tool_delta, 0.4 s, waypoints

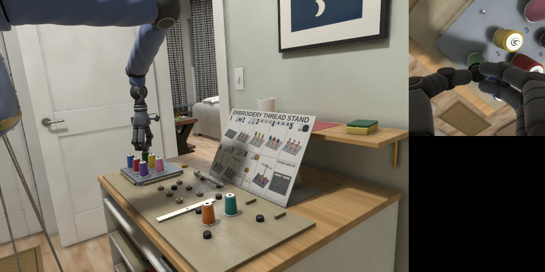R -298 318 1264, -1 100 -5, -21 -5 -98, 9, tips 0 -18 158, 15 12 160, -15 14 160. Camera 422, -2 21 98, 100 8 0

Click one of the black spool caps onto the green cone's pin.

R499500506500500500491t500514493i500488494m500486492
